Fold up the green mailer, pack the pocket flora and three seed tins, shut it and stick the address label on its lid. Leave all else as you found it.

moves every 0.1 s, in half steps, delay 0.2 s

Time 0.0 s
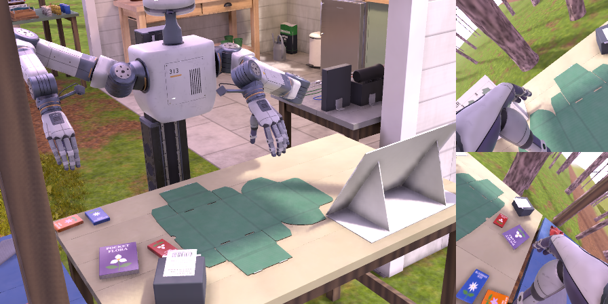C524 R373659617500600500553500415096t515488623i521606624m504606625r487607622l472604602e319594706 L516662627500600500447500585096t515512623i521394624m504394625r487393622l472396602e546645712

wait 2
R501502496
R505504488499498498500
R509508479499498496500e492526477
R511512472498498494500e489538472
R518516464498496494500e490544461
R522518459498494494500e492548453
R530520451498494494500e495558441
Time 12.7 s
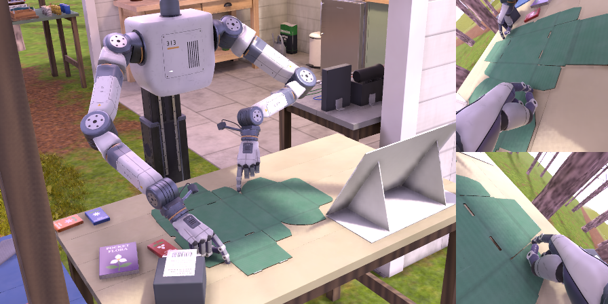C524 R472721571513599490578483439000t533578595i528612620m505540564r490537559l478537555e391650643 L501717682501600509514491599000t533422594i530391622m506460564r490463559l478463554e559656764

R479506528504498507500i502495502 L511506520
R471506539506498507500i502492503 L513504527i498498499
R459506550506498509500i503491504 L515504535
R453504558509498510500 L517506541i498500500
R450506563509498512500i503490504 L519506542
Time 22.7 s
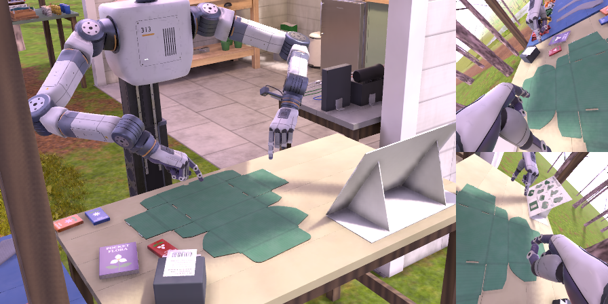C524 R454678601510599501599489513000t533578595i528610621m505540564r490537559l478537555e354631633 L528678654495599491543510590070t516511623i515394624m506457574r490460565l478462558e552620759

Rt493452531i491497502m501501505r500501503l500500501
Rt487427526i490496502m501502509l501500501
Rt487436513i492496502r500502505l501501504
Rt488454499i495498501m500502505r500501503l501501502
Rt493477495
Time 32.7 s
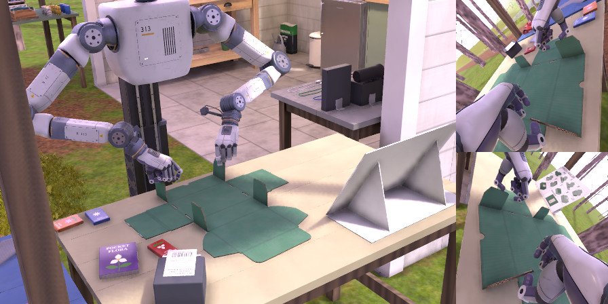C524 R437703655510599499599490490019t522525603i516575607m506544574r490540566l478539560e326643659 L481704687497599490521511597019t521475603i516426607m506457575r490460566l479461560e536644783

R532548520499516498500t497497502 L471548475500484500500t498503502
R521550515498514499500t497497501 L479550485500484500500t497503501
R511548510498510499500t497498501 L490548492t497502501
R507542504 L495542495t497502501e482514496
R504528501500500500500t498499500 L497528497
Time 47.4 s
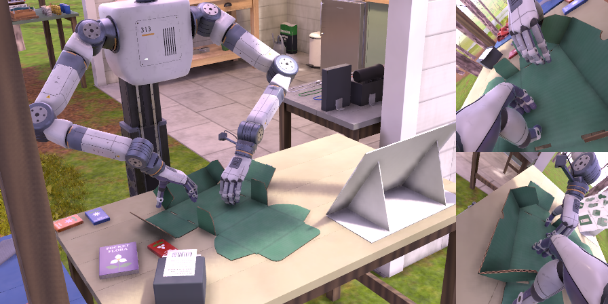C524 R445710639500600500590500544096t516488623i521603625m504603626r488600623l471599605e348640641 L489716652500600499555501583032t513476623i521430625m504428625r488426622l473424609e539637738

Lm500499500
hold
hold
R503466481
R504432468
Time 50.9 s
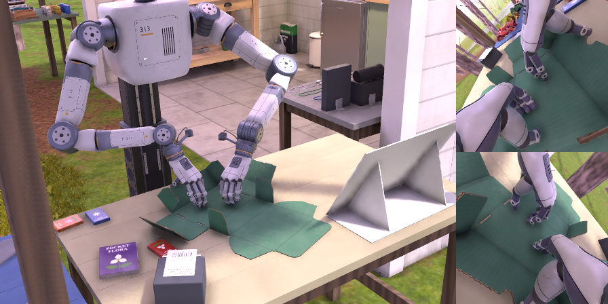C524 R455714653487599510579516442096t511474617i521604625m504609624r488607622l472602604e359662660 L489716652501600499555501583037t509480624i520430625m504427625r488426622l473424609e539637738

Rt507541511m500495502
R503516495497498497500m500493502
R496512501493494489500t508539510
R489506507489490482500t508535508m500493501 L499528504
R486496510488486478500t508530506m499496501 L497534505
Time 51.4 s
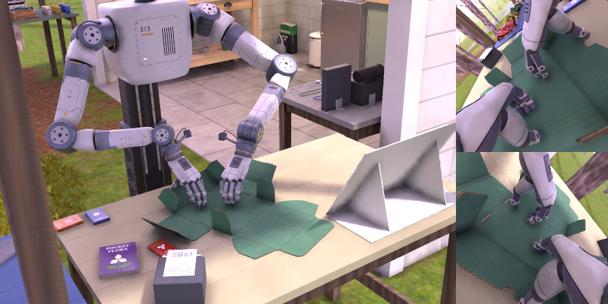C524 R454714653489599507581513443096t512483621i521604625m504608625r488607622l472602604e357661661 L490716652501600499555501583038t509481624i520430625m504427625r488426622l473424609e539637738

R490492509489488480500t507525505m500501500
R493494506492490484500t506517503m500503500 L498536507
R507494496495494489500t504509501m500503499
R521490486497498495500t503505500 Lt506495500
R530482480t502501500 Lt506494500i501497500
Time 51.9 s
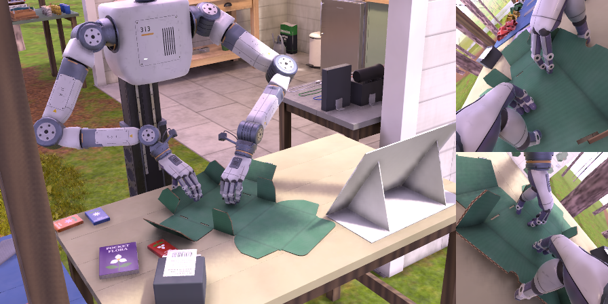C524 R450712656504600498587495451086t517504627i521604625m504605626r488607622l472602603e345659663 L490716651501600499555500583039t509483624i520432625m504428625r488426622l473424609e539637737

R529476478t501500500 Lt506493500
R529474476502500501500t501500500 Lt506491500i500498501
R531476475503500503500t501500500 L498534509t506488499i500500501m500501500
R534480472504500507500t500499500 Lt506486499i500501500m500502500
R534484472504500507500t499498499e544496470
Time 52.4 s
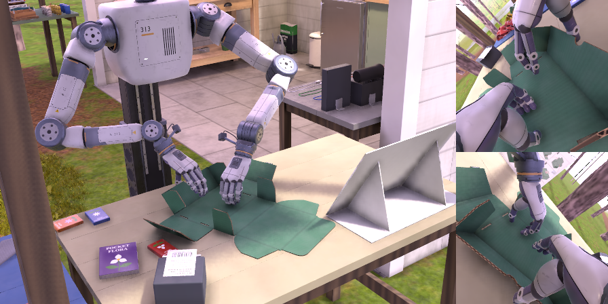C524 R456706651505600497587495451093t518497626i521604625m504606625r488607622l472603603e349658661 L490716651501600499555500583039t509483624i521431624m504428625r488426622l473424609e539637737

R534490472506500509500t499498499e546494471 Lt506487499
R532496473506500509500t498498499e545496476 Lt506489499i500500501
R524500479504500507500t498499499e532498487 Lt506490500m500499501
Rt498500500 Lt506491500i500499501
Rt497501500 Lm500499500
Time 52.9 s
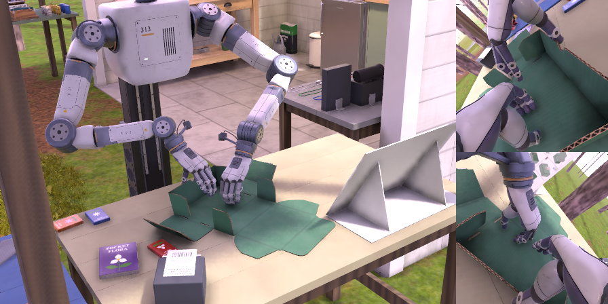C524 R463703646498600501587503451096t517490624i521604625m504606625r488607622l472603603e359658654 L490716652501600499555500583038t509483623i521431624m504429624r488426622l473424609e539637737

Rt497503501 Lt506493500i500498500
Lt506494500m500498500
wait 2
Lt506491500i500499501m500500501
Lt506489500i500500501
Rt498504500
hold
Rt498504500 Lt506490500
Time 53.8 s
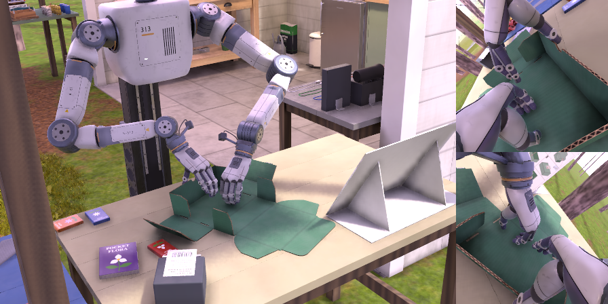C524 R464703646497600501587503451096t516489623i521604625m504606625r488607622l472603603e361658654 L490716651501600499555500583038t509483624i521431624m504429625r488426622l473424609e539637737

Rt498504501 Lt506492500i500498500m500499500
Lt506493500
Lt506494500i500497500
Lt506495500m500499500
hold
Lt506492500i500499501
Lt506489500i500500501m500500501
Lt507487499i500501500m500501500
Lt507488499
Rt499504501 Lt506490499i500499500m499500500
Lt506491500m500499501
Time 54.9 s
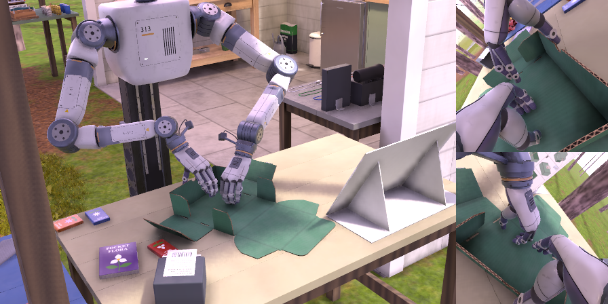C524 R464703646497600501587503451096t515490623i521604625m504606625r488607622l472603603e361658654 L490716652501600499555500583038t509483624i520431624m504429625r488426622l473424609e539637737

hold
hold
Rt499503500 Lm500499500
Lt506492500
Rt499503501 Li500499501
Rt499503501
Rt499503501
Rt499503500
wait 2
Rt499503501 Lt506492500
hold
Rt499502501
hold
Rt499502500
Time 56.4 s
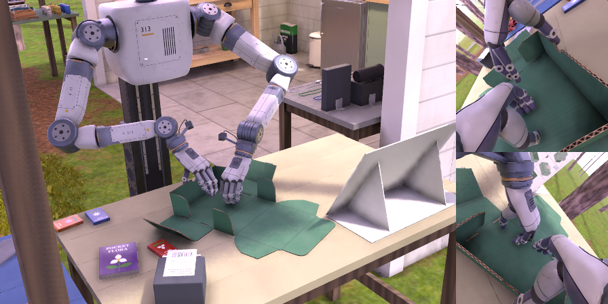C524 R464703646497600501587503451096t515491623i521604625m504606625r488607622l472603603e361657654 L490716652501600499555500583038t509483624i520431624m504428624r488426622l473424609e539637737

hold
hold
Rt499504501
hold
Rt499503501
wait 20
Rt500503500
hold
hold
hold
Rt499501500
R504508493502498501500
R508516492503496503500t499501500
R504526493504496507500
R498536499504498509500
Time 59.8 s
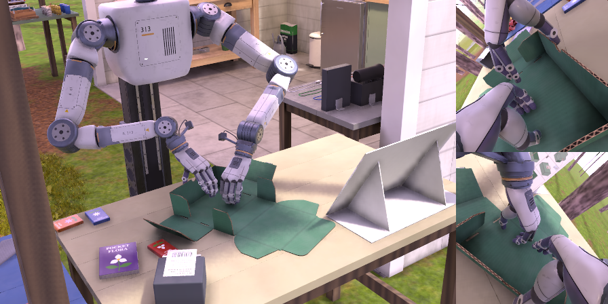C524 R464703645497600502587504451096t516491623i521604625m504606625r488607622l472603603e361657653 L490716652501600499555500583038t509483624i520431624m504428624r488426622l473424609e539637737

R494540502505500511500
R492544502507500511500
R494544502506500509500
R494544502504500507500
R498536501
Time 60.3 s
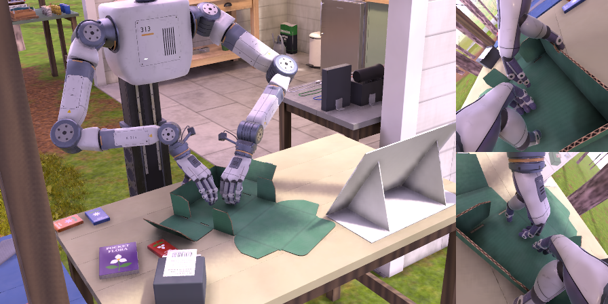C524 R463709646490599505587511453096t516491623i521604625m504606625r488607622l472603603e363658654 L490716652501600499555500583038t509483624i520431624m504428624r488426622l473424609e539637737

R498526499
hold
Rm501501501
Rm501501501
Rm501502501
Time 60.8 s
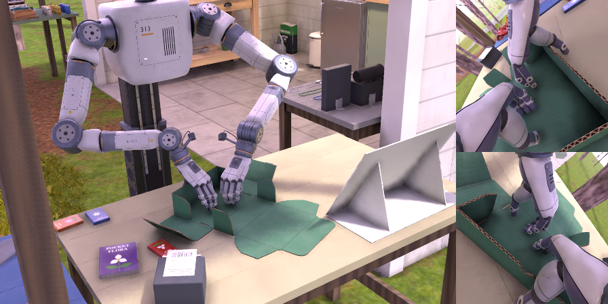C524 R462714647488599506587513453096t515491623i521604625m504606624r488607622l472603603e363659655 L490716652501600499555500583038t509482624i520431624m504428624r488426622l473424609e539637737

hold
hold
hold
Rm501503501
hold
hold
hold
Rt501501501
Rm500504501
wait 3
Rt500501500m501505500 L500504506502498501500
L503474503502494501500
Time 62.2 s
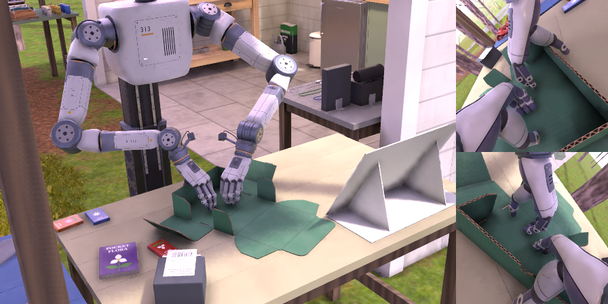C524 R462714647489599505587512453096t516491623i521604625m504605626r488607622l472603603e363659655 L490716652501600499555500583038t509482624i520431624m504428624r488426622l473424609e539637737

Rm501506499 L514450490501476502500t503497500i501499500
Rt500502500 L531434477499460502500t501504501i501497501m500498501e513488519
Rm500507499 L551428480498468501500e521472517
Rt499501500m500507499 L542446485498486501500i500498500
L521478492
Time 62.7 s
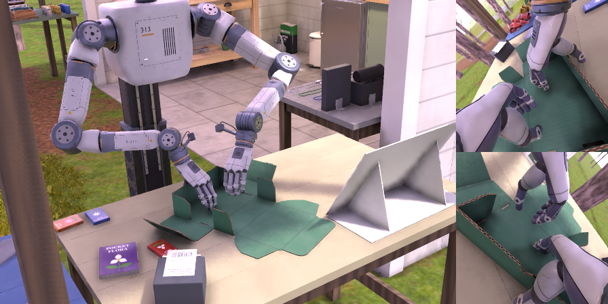C524 R462714647489599505587512453096t516492623i521604625m504605625r488607622l472603603e363659655 L493706650500600500539500592035t515477624i521427626m504427625r488426622l473424609e541636741

Rt499500500m500507499
R501502498500500500500
Rm500508500
Rm500502500
Rm500496500
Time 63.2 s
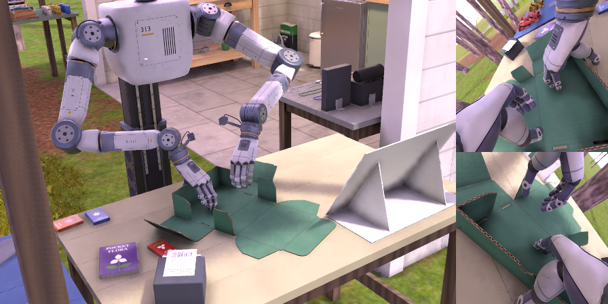C524 R462714647490599505587511452096t516492623i521604625m504611625r488607622l472603603e363659655 L497701649500600500536500593038t515479625i521426625m504427625r488426622l473424609e544632742

Rm500495501
Rm500494501
R500506500503500503500 L508492498
R498514501506500507500m499496500 L522474496500498500500
R496518501506500507500 L552462501499506496500
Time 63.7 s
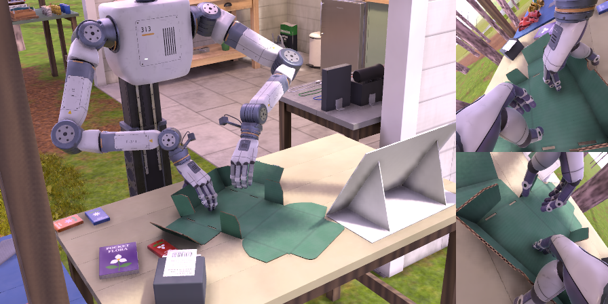C524 R462714646489599505587512453096t515492623i521604625m504608625r488607622l472603603e363659655 L497701649500600500537500593038t515479625i521426625m504427625r488426622l473424609e544632742

Rm500496501 L587464508496522491500
Rm500496502 L596488512495530489500
L575522509496524491500
R494518502504500507500m500495503 L543552505498516494500
R494518502 L519564501
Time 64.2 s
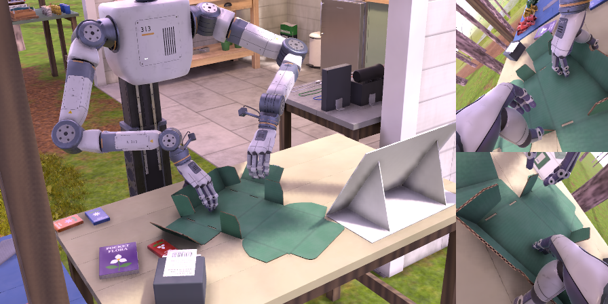C524 R462715646489599506587513453096t515491623i521604625m504608624r488607622l472603603e363659655 L512693650505600497547501588038t515480625i521426625m504427625r488426622l473424609e549623746

L504552499
L501528498
R494518502m500495503
hold
L500502500
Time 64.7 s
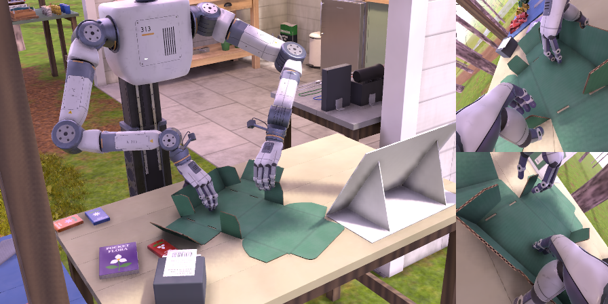C524 R462714646489599506587513453096t515491623i521604625m504607625r488607622l472603603e363659655 L518705651507600495553500585038t515480625i521426625m504427625r488426622l473424609e547627746

Rm501495502
hold
hold
hold
hold
Rm500495501
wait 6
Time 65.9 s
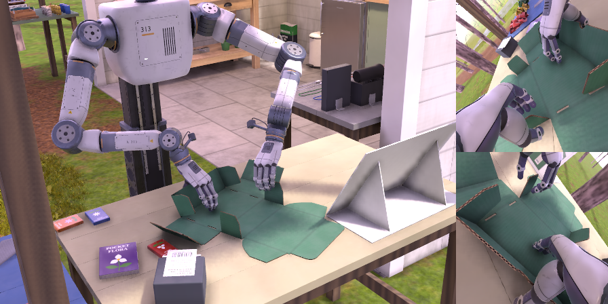C524 R462714646489599506587512453096t516492622i521604625m504607625r488607622l472603603e363659655 L518705651508600495553500585038t515480625i521426625m504427625r488426622l473424609e547627746

hold
Rm501494502
Rt501501500
hold
L501502498
hold
hold
Rt499500501m500494503
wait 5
Rm500494501
hold
Rt500502500
hold
hold
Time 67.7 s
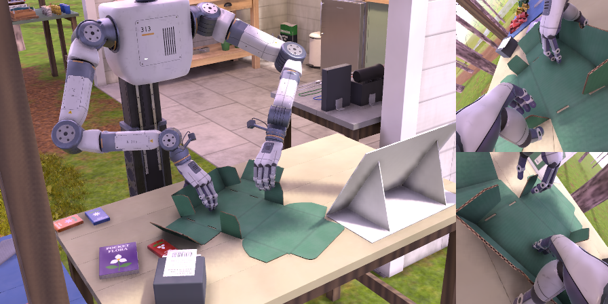C524 R462714646489599505587512453096t516491623i521604625m504606625r488607622l472603603e363659655 L518705651507600495553500585038t515480625i521426625m504427625r488426622l473424609e547627746

hold
hold
hold
hold
hold
hold
hold
hold
hold
hold
Rm501494502
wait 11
Rm500493503
hold
hold
hold
Rm500494502
hold
hold
Rm500494501
hold
hold
hold
hold
hold
hold
Rm501494502
hold
hold
hold
hold
Rt499501500
hold
hold
Rm500494502
hold
hold
hold
Rt500501500
hold
Rt501500500
hold
Rt501500501
hold
hold
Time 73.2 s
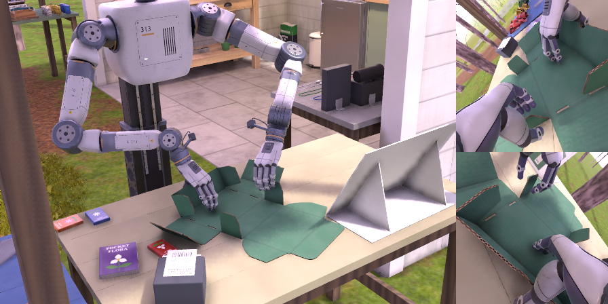C524 R462714646489599506587513453096t516490623i521604625m504607625r488607622l472603603e363659655 L518705651508600495553500585038t515480625i521426625m504427625r488426622l473424609e547627746

hold
Rt500502500
hold
hold
Rt499501500m500493502
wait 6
Rm501493503
hold
hold
Rm501494502
hold
hold
hold
hold
Rm500494501
hold
hold
hold
Rm500494502
hold
hold
hold
hold
hold
L501470496503496505500
L496442491507492511500
L465436476505480513500e507478486
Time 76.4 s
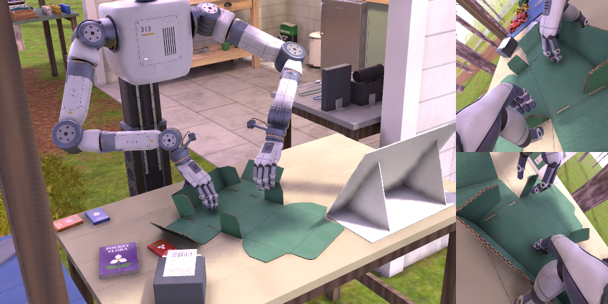C524 R462714646489599506587512453096t515491623i521604625m504606625r488607622l472603603e363659655 L518705651507600495553500585038t515480625i521426625m504427625r488426622l473424609e547627746

Rm501494502 L430462469504470509500
L416510464503466505500
L429556467501472502500
L455588477500482500500
L479590485500490500500
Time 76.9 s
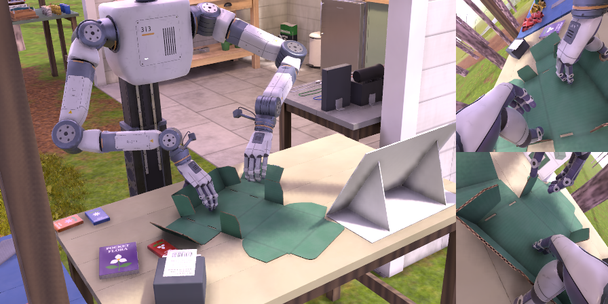C524 R462714646489599506587513453096t515491623i521604625m504606625r488607622l472603603e363659655 L508694647500600499539500592038t515480625i521426625m504427625r488426622l473424609e547626741

L494578493
L499560496
L501548498
R494516502 L500544500
R501502498503500503500 L502532501
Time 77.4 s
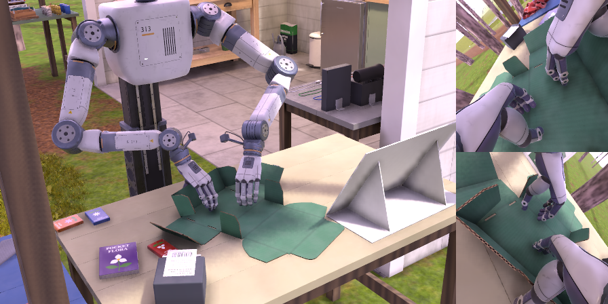C524 R462714646489599505587512453096t515491623i521604625m504606625r488607622l472603603e363659655 L500713643500600500528500596038t515480625i521426625m504427625r488426622l473424609e538638737

R510488491502500501500m500493502 L503534505
R524480479502500499500t501501500 Lt501496500
R532482471m500503499
R529500476503500503500m500505499 Lt501494500
R520516480503500505500m500505499
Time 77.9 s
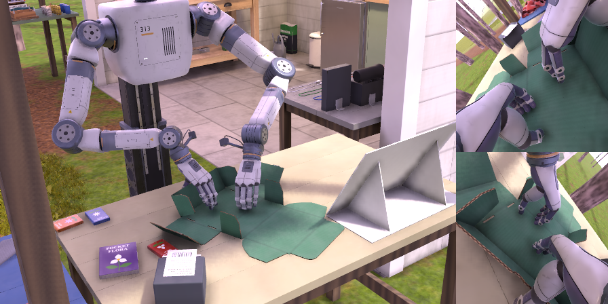C524 R464712645489599506587512453096t516491623i521604625m504601627r488607622l472603603e365658654 L499716642500600500528500596041t514483624i521427625m504427625r488426622l473424609e537639735

R510532489503500505500t499501501 Lt501493500i500500501
R503538495503500505500m500501499 Lt502493500
R499530498 Lt502492500
Rt499503501
R497524497 Lt502492499
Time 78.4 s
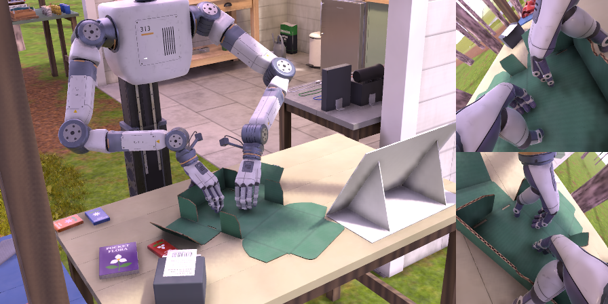C524 R467713642487599508587515453096t516489622i521604625m504606626r488607622l472603603e370658653 L499716642500600500528500596041t514482625i521427625m504427625r488426622l473424609e537639735

Rm500501501 Lt502491499
hold
Rm500502501 Li500501500
Lt503490499
hold
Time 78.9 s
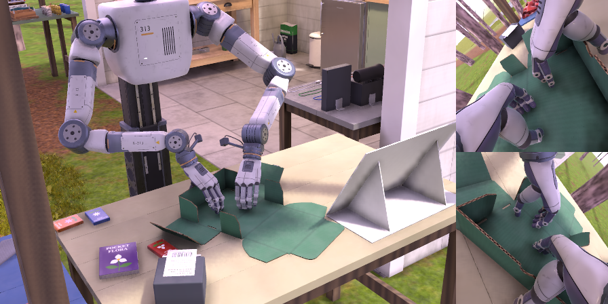C524 R468714642488599506587514453096t515490623i521604625m504605624r488607622l472603603e370659654 L500716642500600499528501596041t514482624i521426626m504426625r488426622l473424609e537639736

Rm500503501
Rt500501500 Lt503489499
hold
Rt501501500m499504501 L504506493t503488499
Lt504488499i500502500m500501500
Rm499504501 Lt501497500
Rm499506501 Lt499506501
Rm499507501 Lt498508501i500499500m500499500
R496522499504500507500
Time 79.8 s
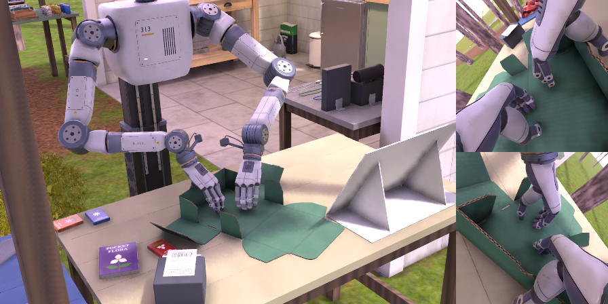C524 R468714642489599506587513453096t516492623i521604625m504603625r488607622l472603603e369659654 L500716641500600500528500596028t517471624i521428625m504427625r488426622l473424609e537639735

Rm499508500 Lt498506500i500499500
Rt499501500 L503504497
Rm499509499 Lt498506500
hold
Rm499510499 Lt500501500i500499500
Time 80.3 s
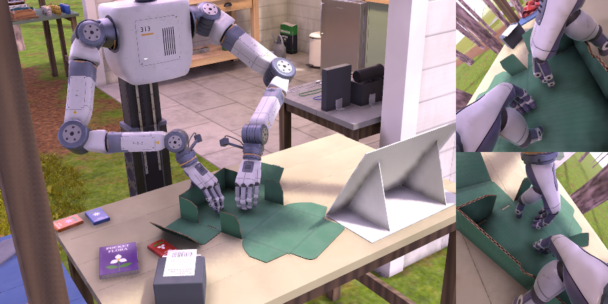C524 R468714642489599506587512453096t516491623i521604625m504604626r488607622l472603603e369659654 L500716642500600500528500596037t515479624i521428625m504426625r488426622l473424609e537639735

Lt500503500i500494499m500496500r500496500l500495500
Rm499511498 Li500493499
Li500495500
Lt501501500i500499501m500498500
R497522497m500511498 L503502495i500501501m500498500
Rm500512498 L502492501
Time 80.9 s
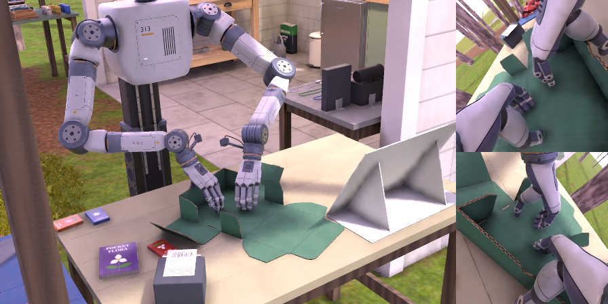C524 R468714642489599506587513453096t515492623i521604625m504605625r488607622l472603603e369659654 L500716642500600500528500596048t514484624i521421625m504423625r488422622l472420609e537639735

L504476507i500501500
L509444510m500501500
Rm499510499 L519418509500504500500m500501500
Rt500500501 L543406505500514500500
Rm499506500 L571418502499524498500
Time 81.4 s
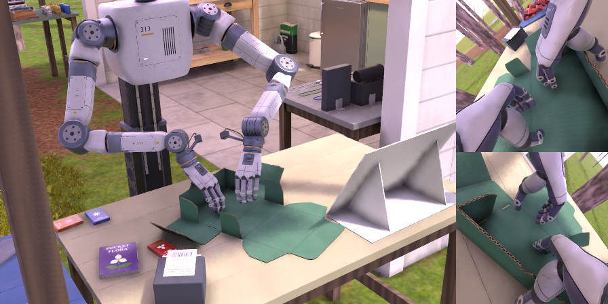C524 R468714642489599506587513453096t515492623i521604625m504610624r488607622l472603603e369659654 L500708644500600499528500596048t515484624i521422626m504422625r488422622l473420609e539637738

Rm499505500 L592448505498532492500
Rm499504500 L600482509495534489500
Rt501502500m499503500 L579518510496526491500
Rm499503501 L547546504498514494500
Rm500502501 L518560499499506498500
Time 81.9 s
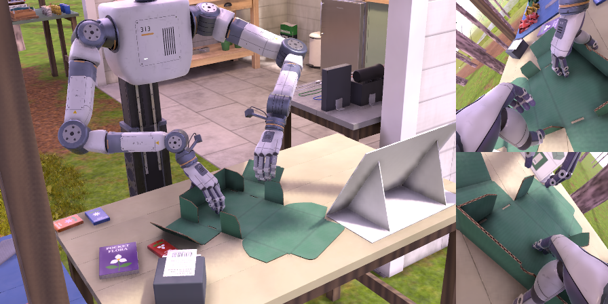C524 R468714642489599506587513453096t515490623i521604625m504610624r488607622l472603603e369659654 L517693646505600497547500588047t515484624i521422626m504422625r488422622l473419609e548623743

L507558496
Rm500502501 L503540497
Rm499501501
Rt499501500
Rm499500501
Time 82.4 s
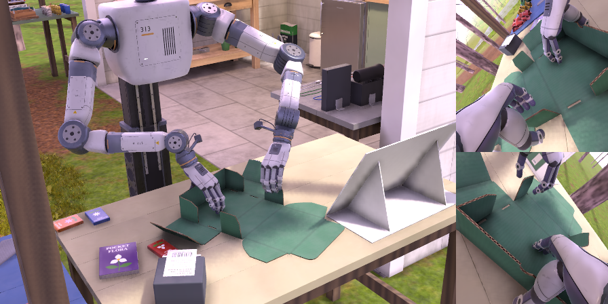C524 R468714642489599506587512453096t516491623i521604625m504609625r488607622l472603603e369659654 L523705647507600495553501585047t515484624i521422626m504422625r488422622l473419609e546628743

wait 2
Rm499499501 L505504497
L505506495
Rm500498501
hold
Rm500498501
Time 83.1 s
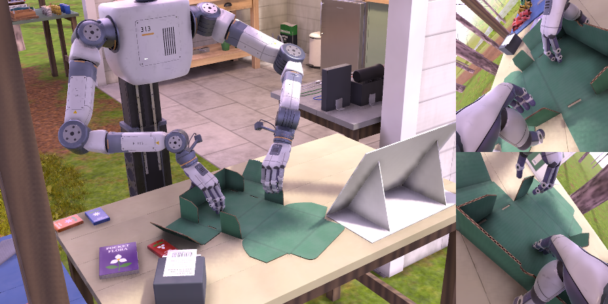C524 R468714642489599506588512453096t516492623i521604625m504608625r488607622l472603603e369659654 L524705646507600495553501585047t515484624i521422626m504422625r488422622l473419609e546628743

hold
Rm499497502
hold
Rm499496502
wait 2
Rm500496502
hold
Rm500495502
Lt500495500i500505500m500505500r500505500l500504500
hold
Li500506500m500505500r500505500l500504500
Rm500495502 Lt500496500i500506500m500505500r500505500l500504500
Rm500494502 Li500506500m500505500r500505500l500504500
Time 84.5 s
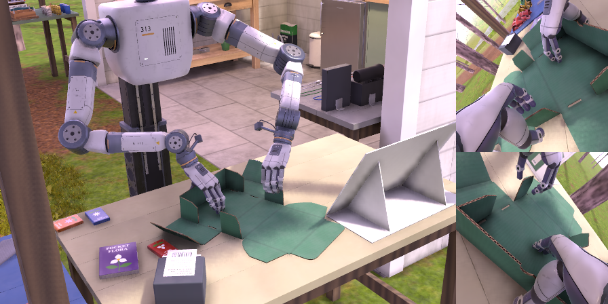C524 R468714642489599506588512453096t516492623i521604625m504608625r488607622l472603603e369659654 L524705646507600495553501585040t515481624i521426626m504426625r488426622l472423609e546628743

Lt500496500i500506500m500505500r500505500l500504500
Lt500496500i500506500m500505500r500505500l500505500
Lt499496500i500506500m500505500r500505500l500505500
Lt499496500i500506500m500505500r500505500l500505500
Rm499493502 Lt500496500i500506500m500505500r500505500l500505500
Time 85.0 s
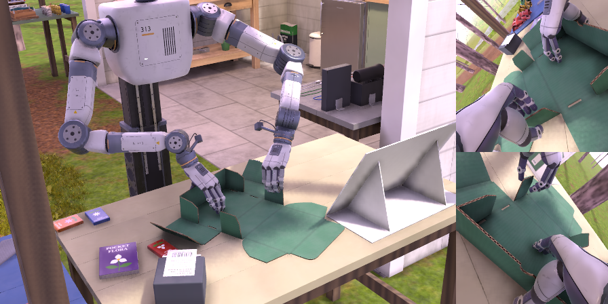C524 R468714641489599506588512453096t516492623i521604625m504607625r488607622l472603603e369659654 L524705646507600495553501585027t516476624i521435626m504433625r488433622l472429609e546628743

Lt500496500i500506500m500505500r500505500l500506500
Lt500495500i500507500m500505500r500505500l500506500
Lt500495500i500507500m500505500r500505500l500506500
Lt500495500i500506499m500505500r500505500l500506500
Lt500495500m500505500r500505500l500506500
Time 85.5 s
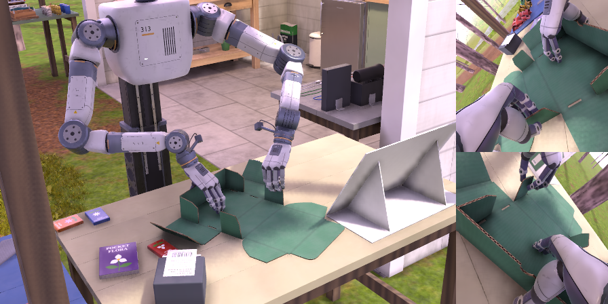C524 R468714642489599506588512453096t515492623i521604625m504607625r488607622l472603603e369659654 L524705646507600495553501585012t515470624i521444626m504441625r488441622l472438610e546628743

Lt500495500m500505500r500505500l501506500
Rm500493502 Lt500498499i500502499m500500499r500507500l501508500
Rm500492502 Lt501493498i500505499m500501499
Lt501488495i499507497m500502498r500503499
Lt502485495i499507497r500504498
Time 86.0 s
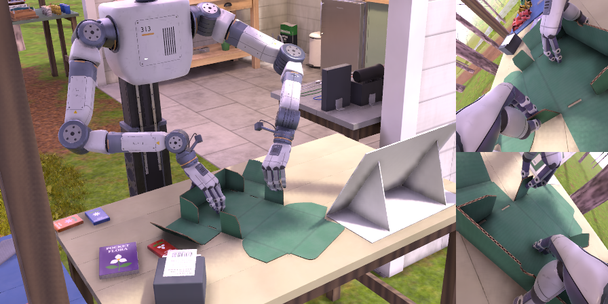C524 R468714642489599506588512453096t515492623i521604625m504607625r488607622l472603603e369659654 L524705646507600495553501585002t515465625i521449625m504448625r488448622l472447610e546628743

Lt502484495i499507497m500503499
Lr501504498
hold
hold
Rm500491502
hold
hold
Rt500501501
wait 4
Rm500490502
hold
L499502498499500498500
L489496507496500491500e508488508
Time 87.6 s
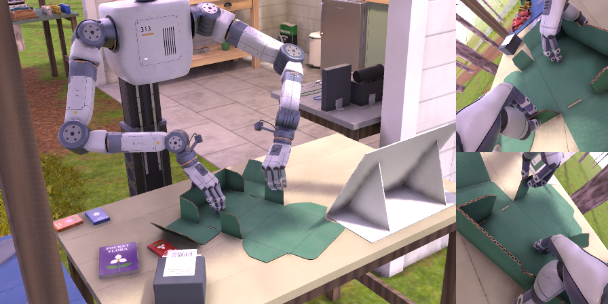C524 R468714641489599506588512453096t515491623i521604625m504607625r488607622l472603603e369659654 L524705646507600495553501585000t515464624i521451625m504449624r487449622l473451610e546628743

Rm500490502 L475492517492500484500e513484519
L461492525488500478500
Rt500503501 L454496529485500475500
L452502531482500472500
Rt501503501m499490502 L452508531480500470500
